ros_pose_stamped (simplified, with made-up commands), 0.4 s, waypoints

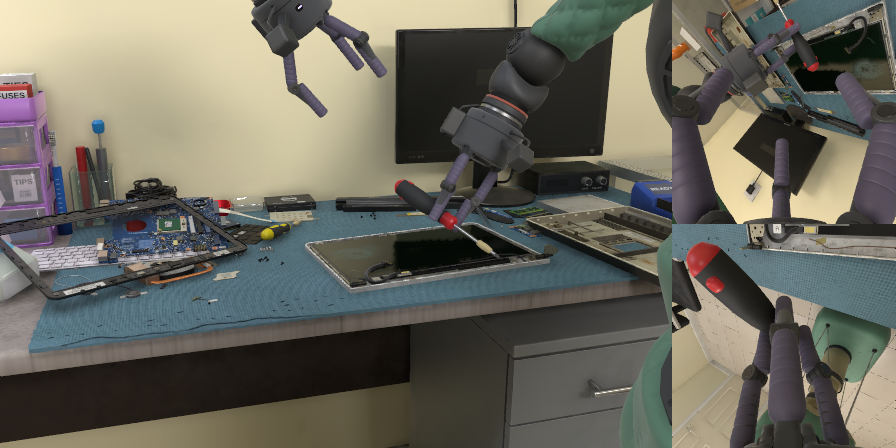R 657 64 112, 0 52 -85, 58 -70 -43, 28. L 645 193 295, 3 -64 -77, 2 77 -64, 92. Camera -185 429 364, 93 -24 -28, -25 -97 -2
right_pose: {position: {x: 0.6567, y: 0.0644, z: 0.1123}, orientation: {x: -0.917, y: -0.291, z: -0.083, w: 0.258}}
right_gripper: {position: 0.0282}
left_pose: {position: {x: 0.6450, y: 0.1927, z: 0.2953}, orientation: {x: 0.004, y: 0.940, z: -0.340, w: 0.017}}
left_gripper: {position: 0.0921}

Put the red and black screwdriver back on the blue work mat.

right_pose: {position: {x: 0.6548, y: 0.0626, z: 0.0946}, orientation: {x: -0.980, y: 0.114, z: 0.016, w: 0.164}}
right_gripper: {position: 0.0004}
left_pose: {position: {x: 0.6452, y: 0.1928, z: 0.2957}, orientation: {x: 0.004, y: 0.940, z: -0.341, w: 0.017}}
left_gripper: {position: 0.1020}
